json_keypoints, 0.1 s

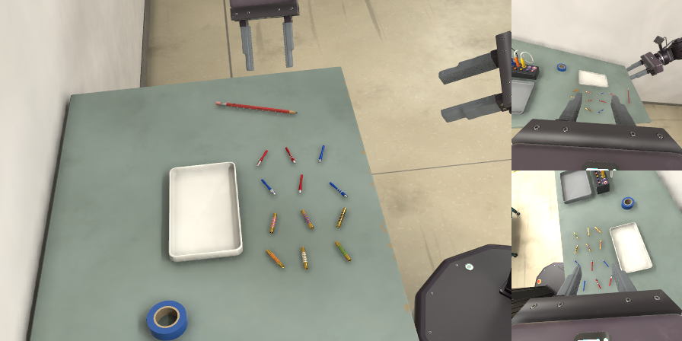R 360 -438 240, 42 40 -81, 60 -79 -8, 56. L 375 -100 333, 39 -79 -47, -79 -55 27, 53. Camera 1111 234 955, -52 -50 -69, -65 76 -7
{"right": {"points": [308.8, -486.2, 337.2, 336.9, -408.3, 242.5, 382.4, -468.3, 236.8]}, "left": {"points": [329.1, -5.4, 389.7, 346.7, -120.4, 343.0, 404.1, -80.5, 323.1]}}

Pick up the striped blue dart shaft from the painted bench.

{"right": {"points": [310.4, -462.1, 299.7, 340.3, -396.2, 201.8, 369.4, -425.7, 199.6]}, "left": {"points": [357.7, -17.5, 356.8, 397.5, -117.9, 301.6, 424.6, -96.3, 293.4]}}
